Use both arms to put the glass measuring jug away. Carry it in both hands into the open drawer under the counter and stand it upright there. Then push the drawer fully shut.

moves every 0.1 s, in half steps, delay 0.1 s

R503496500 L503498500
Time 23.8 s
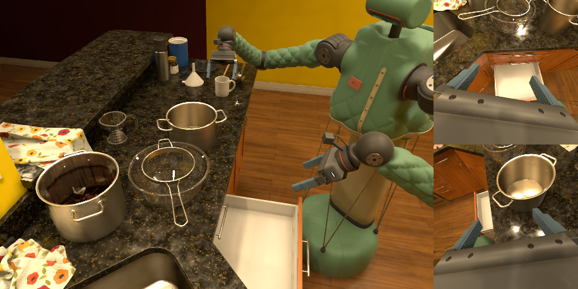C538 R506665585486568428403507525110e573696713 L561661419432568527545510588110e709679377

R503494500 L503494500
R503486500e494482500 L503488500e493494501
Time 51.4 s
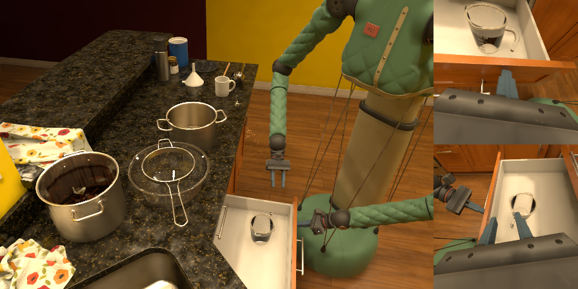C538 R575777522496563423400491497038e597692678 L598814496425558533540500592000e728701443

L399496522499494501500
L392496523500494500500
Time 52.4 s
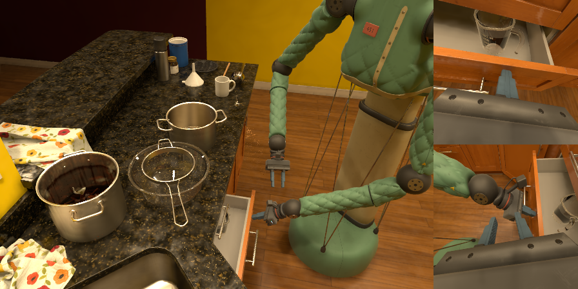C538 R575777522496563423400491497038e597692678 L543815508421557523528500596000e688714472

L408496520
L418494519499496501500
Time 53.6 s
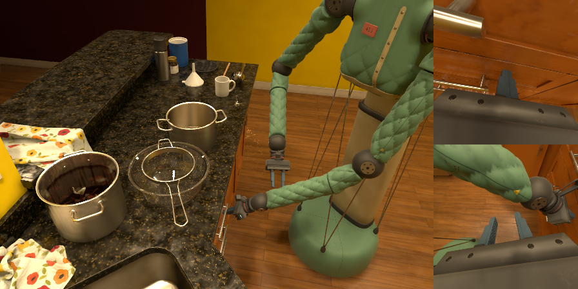C538 R575777522496563423400491497038e597692678 L509815515420556520524500597000e652706485

hold
hold
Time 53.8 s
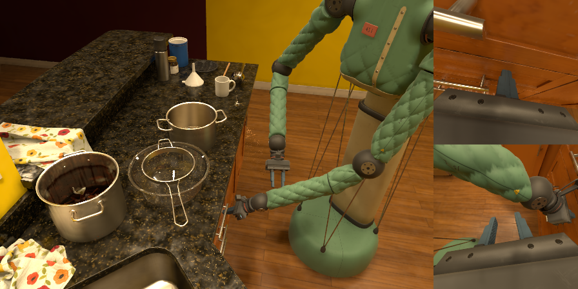C538 R575777522496563423400491497038e597692678 L509815515420556520524500597000e652707485

hold
L506494500
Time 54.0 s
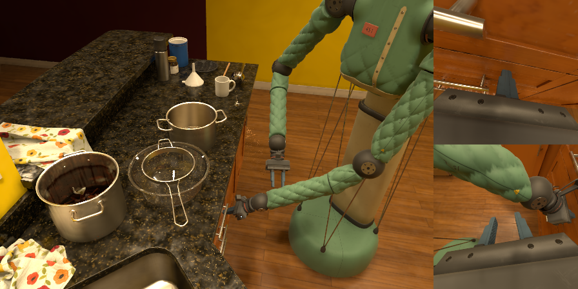C538 R575777522496563423400491497038e597692678 L509815515420556520524500597000e652706485

hold
hold
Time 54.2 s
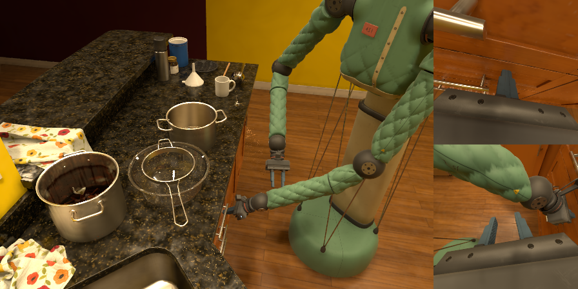C538 R575777522496563423400491497038e597692678 L510814515420556520523500597000e652707485

hold
L516494500
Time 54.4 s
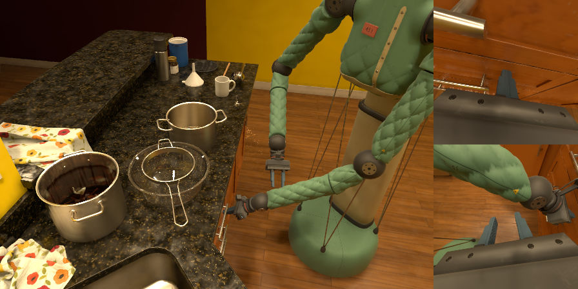C538 R575777522496563423400491497038e597692678 L510814515420556520524500597000e653707485

L530490498500500500513
L547486493
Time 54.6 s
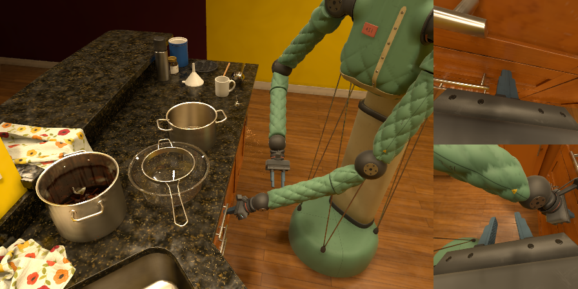C538 R575777522497563423400491497038e597692678 L511814514420556520524500597000e654707485

L553476490501500501538
L563470487
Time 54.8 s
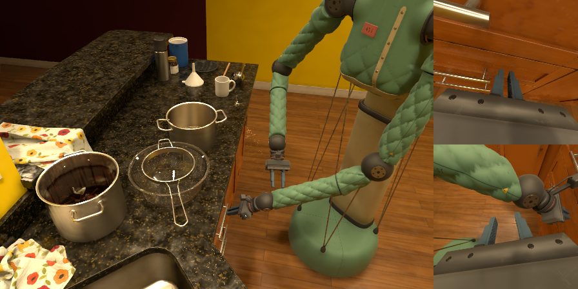C538 R575777522496563423400491497038e597692678 L516813514420557520524500597021e662710485

L566464487499500501522
L559464488
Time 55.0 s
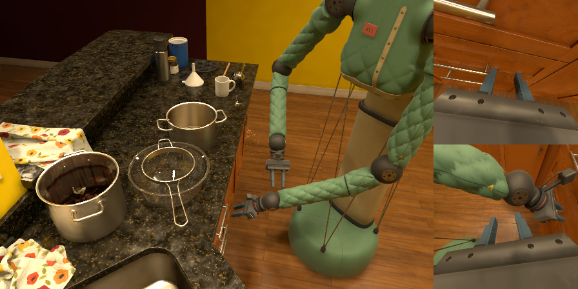C538 R575777522496563423400491497038e597692678 L523809512420556520524500597048e672713485

L547466490501500501506
L535474491
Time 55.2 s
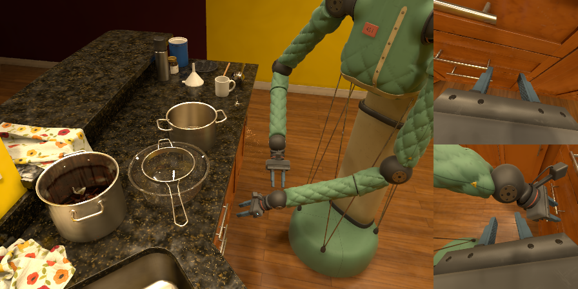C538 R575777522496563423400491497038e597692678 L529806511420556519524500597060e682716486

L523480496
L511488498
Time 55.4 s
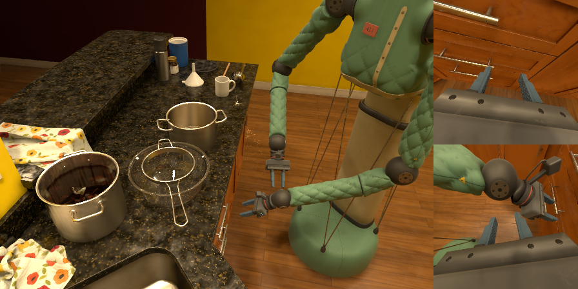C538 R575777522496563423400491497038e597692678 L532804510420556520524500597060e688716485

hold
hold
